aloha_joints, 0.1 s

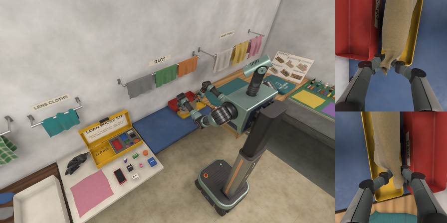R joints 32 -10 70 5 -88 4, 636 -105 882, 23 25 -94, 97 -2 24, 3, tips 0 -3 145, 12 12 150, -12 23 145. L joints 31 -10 73 4 -88 8, 632 100 882, 25 -24 -94, -97 -9 -24, 5, tips 0 6 144, 12 -10 150, -12 -23 144. Torso joints 763. Base. Camera -376 919 2072, 61 -39 -69, -56 -83 -3
[0.537, -0.182, 1.268, 0.071, -1.531, 0.143, 0.04, 0.000, 0.006, 0.144, 0.012, -0.010, 0.150, -0.012, -0.023, 0.144, 0.567, -0.166, 1.229, 0.091, -1.541, 0.067, 0.03, 0.000, -0.003, 0.145, 0.012, 0.012, 0.150, -0.012, 0.023, 0.145, 0.763, 0.000, 0.000, 0.000]

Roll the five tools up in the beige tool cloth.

[0.537, -0.182, 1.269, 0.071, -1.531, 0.142, 0.00, 0.000, -0.013, 0.134, 0.012, 0.017, 0.137, -0.012, -0.018, 0.143, 0.566, -0.165, 1.230, 0.092, -1.541, 0.066, 0.00, 0.000, 0.008, 0.140, 0.012, -0.008, 0.142, -0.012, 0.023, 0.145, 0.764, 0.001, -0.004, 0.000]
